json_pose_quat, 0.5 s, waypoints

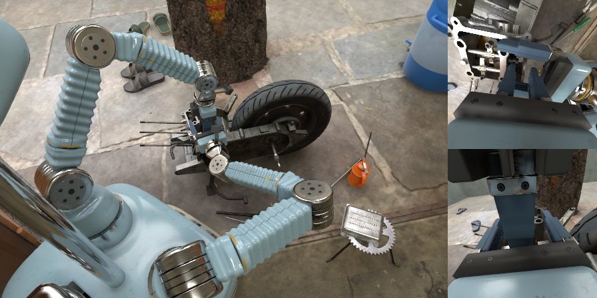R 528 140 367, 59 81 -4, 81 -58 3, 77. L 509 114 375, -5 7 -100, -58 -81 -3, 28. Camera -25 -406 1238, 45 38 -81, 57 -82 -6
{"right": {"position": [0.528, 0.140, 0.367], "rotation": [0.304, -0.637, -0.340, -0.621], "gripper": 0.077}, "left": {"position": [0.509, 0.114, 0.375], "rotation": [0.027, -0.952, 0.304, 0.037], "gripper": 0.028}}

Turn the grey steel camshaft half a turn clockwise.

{"right": {"position": [0.530, 0.138, 0.357], "rotation": [0.309, -0.640, -0.332, -0.620], "gripper": 0.067}, "left": {"position": [0.494, 0.125, 0.364], "rotation": [0.053, -0.943, 0.305, 0.125]}}
